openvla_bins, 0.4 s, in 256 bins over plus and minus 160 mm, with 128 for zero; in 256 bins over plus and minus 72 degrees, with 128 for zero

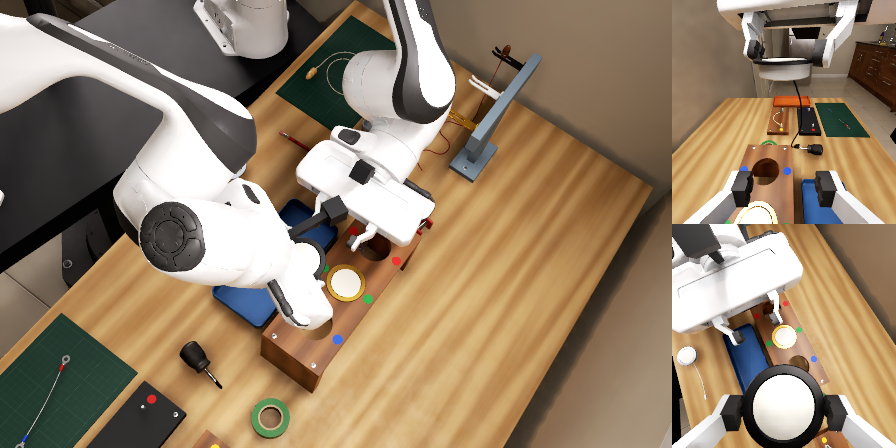R -47 45 965, 40 12 91, 49 81 -32, 64. L 0 9 1076, -55 80 -25, -83 -53 17, 50. Camera 1221, 12 -43 -89

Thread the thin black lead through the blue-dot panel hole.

153 141 119 131 134 128 171 121 138 130 128 126 129 159
